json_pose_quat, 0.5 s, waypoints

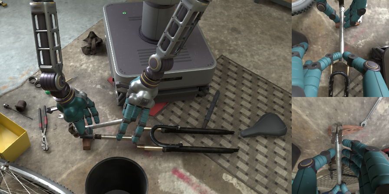R 479 -426 149, -2 34 -94, -99 9 5, 21, tips 0 -32 232, 37 19 234, 0 17 234, -37 16 235. L 507 -251 223, 0 -37 -93, -99 11 -5, 1, tips 0 22 230, 37 -124 233, 0 -7 230, -37 -124 233. Camera 1372 -420 1402, -62 18 -76, 20 98 7
{"right": {"position": [0.479, -0.426, 0.149], "rotation": [0.108, -0.661, 0.731, 0.132], "gripper": 0.021, "thumb": [0.000, -0.032, 0.232], "index": [0.037, 0.019, 0.234], "middle": [0.000, 0.017, 0.234], "ring": [-0.037, 0.016, 0.235]}, "left": {"position": [0.507, -0.251, 0.223], "rotation": [0.125, 0.650, -0.736, 0.143], "gripper": 0.001, "thumb": [0.000, 0.022, 0.230], "index": [0.037, -0.124, 0.233], "middle": [0.000, -0.007, 0.230], "ring": [-0.037, -0.124, 0.233]}}

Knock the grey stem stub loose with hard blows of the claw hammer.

{"right": {"position": [0.478, -0.426, 0.149], "rotation": [0.108, -0.660, 0.731, 0.132], "gripper": 0.010, "thumb": [0.000, -0.023, 0.231], "index": [0.037, 0.012, 0.234], "middle": [0.000, 0.012, 0.234], "ring": [-0.037, 0.012, 0.234]}, "left": {"position": [0.507, -0.252, 0.223], "rotation": [0.126, 0.650, -0.736, 0.143], "thumb": [0.000, 0.020, 0.232], "index": [0.037, -0.165, 0.207], "middle": [0.000, -0.009, 0.235], "ring": [-0.037, -0.165, 0.207]}}
